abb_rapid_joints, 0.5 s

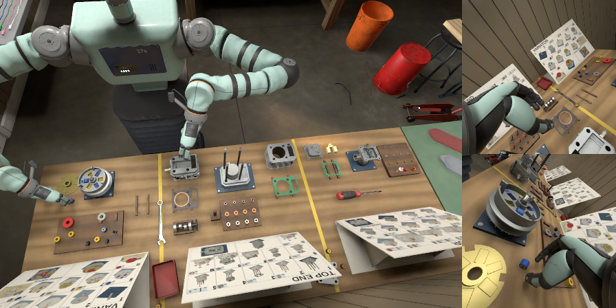R joints 64 82 -95 94 -47 30 97, 444 -349 39, 1 0 -100, 50 86 0, 15, tips 12 20 104, 13 58 105, 5 37 62. L joints 65 72 -45 137 92 -87 102, 406 134 279, -5 -26 -97, -98 17 0, 30, tips 13 -18 105, 18 -61 105, 4 -60 105. Torso joints 278. Base. Camera 775 202 965, -43 10 -89, 14 99 5
T_ROB_R: MoveAbsJ [63.7,82.0,-94.7,94.0,-46.9,30.1,96.6], vmax, fine, tool0;
T_ROB_R: g_MoveTo 15.0;
T_ROB_R: Set_thumb [12.3,20.0,104.3];
T_ROB_R: Set_index [12.8,58.4,105.2];
T_ROB_R: Set_middle [5.4,36.7,61.9];
T_ROB_L: MoveAbsJ [65.1,72.2,-44.5,137.3,91.9,-87.3,101.6], vmax, fine, tool0;
T_ROB_L: g_MoveTo 29.8;
T_ROB_L: Set_thumb [13.3,-18.2,104.8];
T_ROB_L: Set_index [17.7,-60.8,105.2];
T_ROB_L: Set_middle [3.5,-60.4,105.1];
Set_torso [277.8];
Set_base [0.0,0.0,0.0];

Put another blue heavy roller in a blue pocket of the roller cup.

T_ROB_R: MoveAbsJ [61.9,79.7,-94.6,93.4,-46.8,28.6,95.6], vmax, fine, tool0;
T_ROB_R: g_MoveTo 14.5;
T_ROB_R: Set_thumb [12.4,20.5,104.3];
T_ROB_R: Set_index [12.7,58.3,105.2];
T_ROB_R: Set_middle [5.4,36.2,61.2];
T_ROB_L: g_MoveTo 29.9;
T_ROB_L: Set_thumb [13.1,-18.2,104.9];
T_ROB_L: Set_index [17.7,-60.4,105.3];
T_ROB_L: Set_middle [3.5,-61.1,105.3];
Set_base [0.0,-0.2,0.0];
